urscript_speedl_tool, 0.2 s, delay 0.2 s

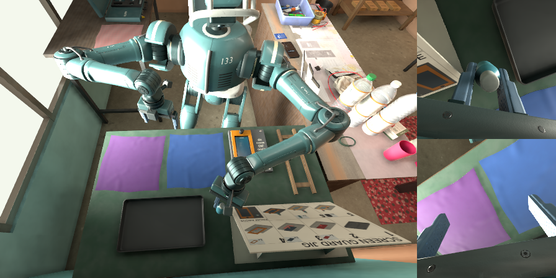R -162 620 419, 0 100 0, 97 0 -23, 110. L 71 689 116, -17 94 -31, -87 1 49, 29. Base. Camera 798, 3 87 49, 100 -4 0

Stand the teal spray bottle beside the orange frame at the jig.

speedl(in_tool([0.000, 0.000, 0.000, 0.00, 0.00, 0.00]), a=5) # right
rq_move(0) # right
speedl(in_tool([-0.231, 0.014, -0.087, -0.52, 0.02, 1.38]), a=5) # left
rq_move(202) # left
set_base([0.000, 0.000, 0.00])
